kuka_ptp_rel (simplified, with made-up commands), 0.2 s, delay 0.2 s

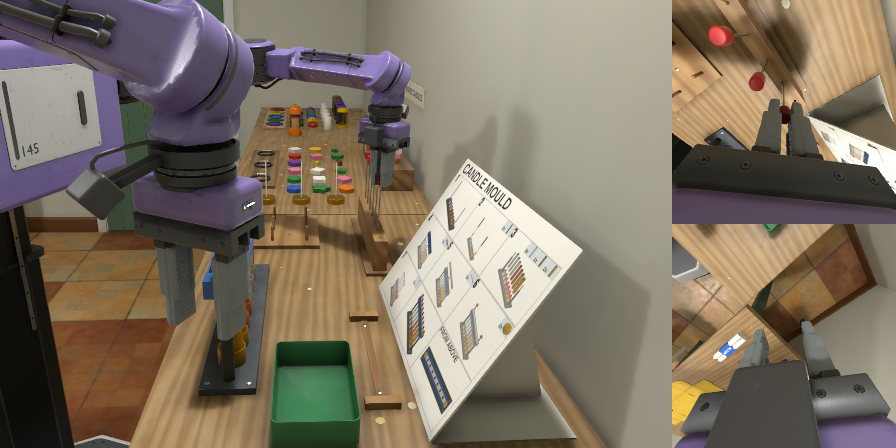R joints 134 28 21 69 118 87 80, 600 -348 255, 0 0 -100, 99 -13 0, 42. L joints 99 49 79 71 -49 -107 -58, 602 354 188, 0 0 -100, 92 -39 0, 13. Torso joints 763. Base. Camera 826 -711 498, -27 90 -35, 95 30 2

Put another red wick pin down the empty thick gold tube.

R: PTP_REL {A1 0.07, A2 0.06, A3 -0.02, A4 0.10, A5 -0.01, A6 -0.04, A7 0.02}
L: PTP_REL {A1 2.18, A2 -0.14, A3 -0.29, A4 -0.17, A5 2.11, A6 -2.47, A7 1.14}
L: GRIP(5.6)
